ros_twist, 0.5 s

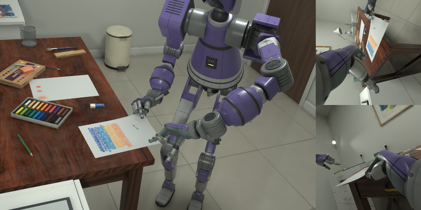R 324 -201 13, 86 45 -26, 51 -67 54, 0, tips 10 45 123, 17 51 125, 6 45 62, -10 43 56. L 617 -21 114, 56 -43 -71, 62 79 0, 72, tips 15 12 123, 16 -106 124, 6 -44 74, -10 -40 66. Camera 1600 241 941, -81 -24 -53, -36 92 13

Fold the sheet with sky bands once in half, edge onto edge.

right_twist: {linear: {x: 0.016, y: -0.013, z: 0.047}, angular: {x: 0.43, y: 0.51, z: -0.01}}
right_gripper: {position: 0.000}
right_thumb: {thumb_x: 0.000, thumb_y: 0.000, thumb_z: 0.000}
right_index: {index_x: 0.000, index_y: 0.000, index_z: 0.000}
right_middle: {middle_x: 0.000, middle_y: 0.000, middle_z: 0.000}
right_ring: {ring_x: 0.000, ring_y: 0.000, ring_z: 0.000}
left_twist: {linear: {x: 0.000, y: 0.000, z: 0.000}, angular: {x: 0.00, y: 0.00, z: 0.00}}
left_gripper: {position: 0.072}
left_thumb: {thumb_x: 0.000, thumb_y: 0.000, thumb_z: 0.000}
left_index: {index_x: 0.000, index_y: 0.000, index_z: 0.000}
left_middle: {middle_x: 0.000, middle_y: 0.000, middle_z: 0.000}
left_ring: {ring_x: 0.000, ring_y: 0.000, ring_z: 0.000}
